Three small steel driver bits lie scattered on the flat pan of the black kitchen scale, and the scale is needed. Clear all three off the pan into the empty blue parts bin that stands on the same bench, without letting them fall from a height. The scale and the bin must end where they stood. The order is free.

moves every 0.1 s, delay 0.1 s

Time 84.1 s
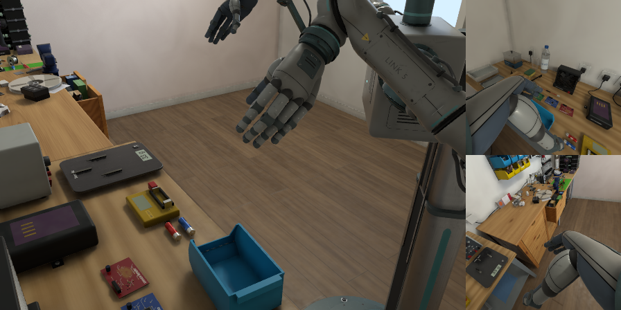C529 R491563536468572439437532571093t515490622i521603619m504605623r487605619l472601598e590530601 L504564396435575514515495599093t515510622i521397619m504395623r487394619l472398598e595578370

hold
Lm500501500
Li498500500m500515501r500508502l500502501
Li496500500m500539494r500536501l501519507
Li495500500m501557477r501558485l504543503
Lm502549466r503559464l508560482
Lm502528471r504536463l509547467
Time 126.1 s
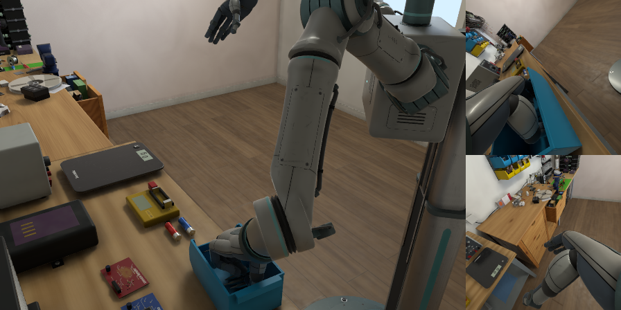C529 R491563536468572439437532571093t515490622i521603619m504605623r487605619l472601598e590530601 L501631374494600497547500412004t517469604i518435605m506465582r491470576l482469568e538528410

L500466500m500499503
L500458500l500500502
L500457500m500499502
L500465500
L500481500
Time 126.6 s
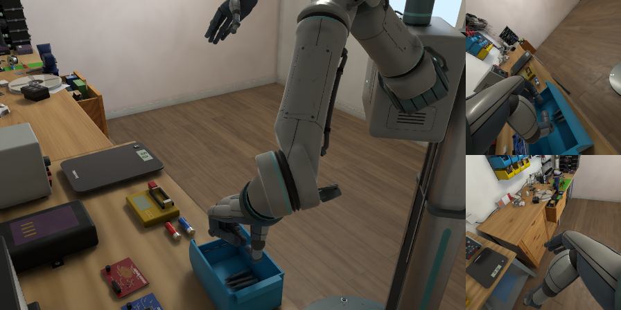C529 R491563536468572439437532571093t515490622i521603619m504605623r487605619l472601598e590530601 L502613374494600496547500412004t517469604i518435605m506464586r491469578l481468570e542520416

L500495500
hold
hold
L502487502498500503500t500509501i499491500
L505473504495500506500t498518507i497481507e508484521
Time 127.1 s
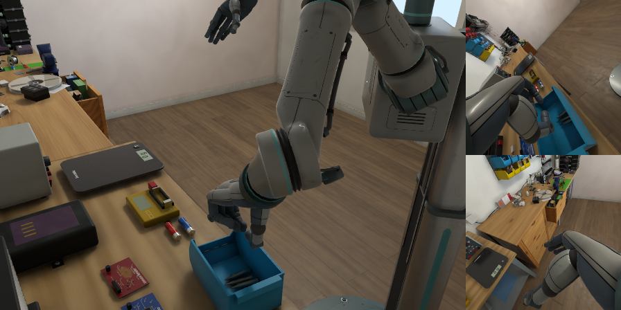C529 R491563536468572439437532571093t515490622i521603619m504605623r487605619l472601598e590530601 L502608374494600497547500412005t517469604i518435605m506464586r491469578l481468571e543518418

L508463506492500510500t498522515i497476515e510481533
L510463509491500511500t499531516i498471511e510482538
L511466509491500510500t501524510i501480504e514483535
L511470508492500509500t502515503e513487532
L510477506495500507500t500506500e507494526
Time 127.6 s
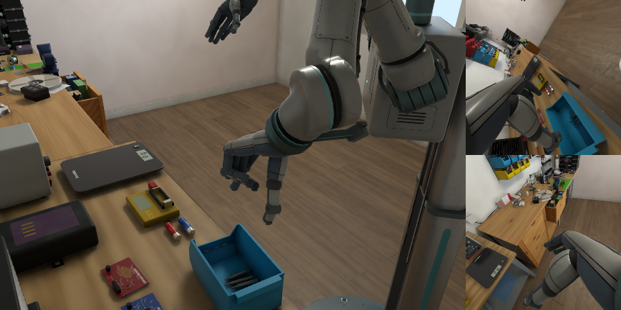C529 R491563536468572439437532571093t515490622i521603619m504605623r487605619l472601598e590530601 L505590377477596483548496412058t516505622i515400619m506463587r491469578l481468571e549508434

L507483505497500504500t499502500i500499500e505497518
L503492503t498501500
hold
hold
L500500499500500500500
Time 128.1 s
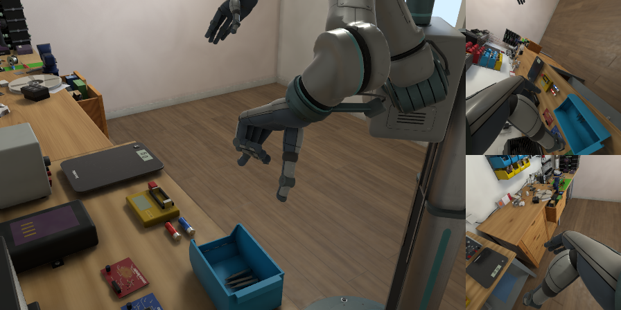C529 R491563536468572439437532571093t515490622i521603619m504605623r487605619l472601598e590530601 L508583379470593477548494413065t516510622i516397619m506463587r491469578l481468571e552506442

hold
L500499500
hold
hold
hold
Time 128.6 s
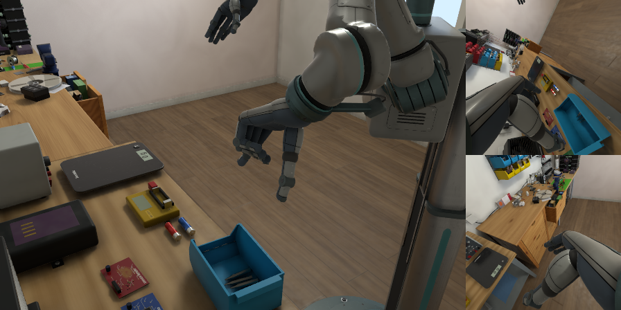C529 R491563536468572439437532571093t515490622i521603619m504605623r487605619l472601598e590530601 L508583379470593477548494413065t515510622i516397619m506463587r491469578l481468571e552506442

hold
hold
hold
hold
hold
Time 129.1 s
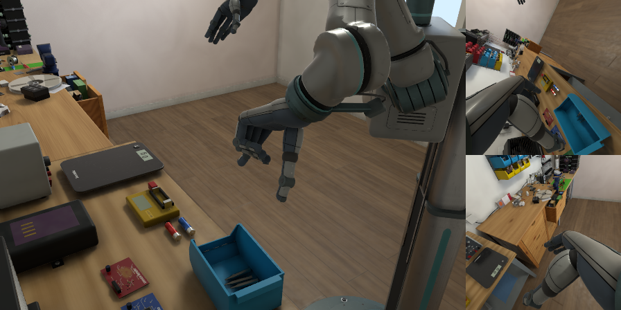C529 R491563536468572439437532571093t515490622i521603619m504605623r487605619l472601598e590530601 L508583379470593477548494413065t515510622i516397619m506463587r491469578l481468571e552506442

hold
hold
hold
hold
hold
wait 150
done
